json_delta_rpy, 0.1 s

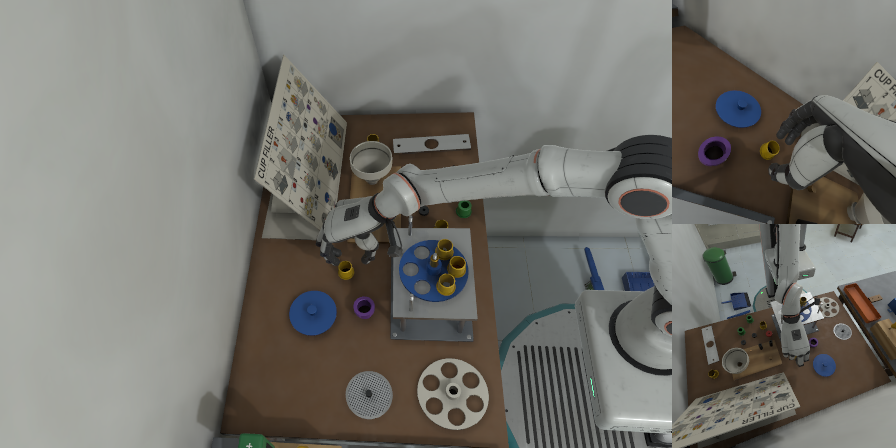R 719 -158 77, -1 1 -100, 100 -8 -1, 50, tips 21 31 177, 34 102 178, 9 102 178, -14 57 94, -30 55 85. Base. Camera 596 445 1173, 13 -53 -84, -99 -8 -10

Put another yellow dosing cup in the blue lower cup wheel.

{}
